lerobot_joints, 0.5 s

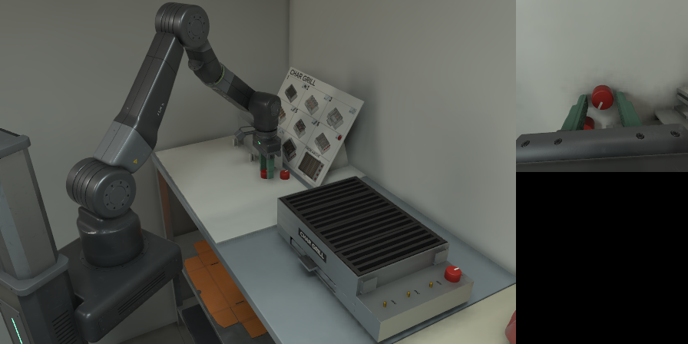R joints 5 50 80 0 50 27, 597 -109 887, 0 0 -100, 52 85 0, 42. Torso joints 485. Base. Camera -492 -814 1603, 72 49 -48, 55 -83 -2
{"j1.pos": 4.5, "j2.pos": 50.1, "j3.pos": 79.6, "j4.pos": -0.2, "j5.pos": 50.4, "j6.pos": 27.2, "grip.pos": 38, "t1.pos": 485.1, "forward.pos": 0.0, "left.pos": 0.0, "turn_left.pos": 0.0}

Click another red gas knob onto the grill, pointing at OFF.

{"j1.pos": 4.6, "j2.pos": 50.0, "j3.pos": 79.8, "j4.pos": 0.1, "j5.pos": 50.2, "j6.pos": 26.9, "grip.pos": 6, "t1.pos": 485.1, "forward.pos": 0.0, "left.pos": 0.0, "turn_left.pos": 0.0}
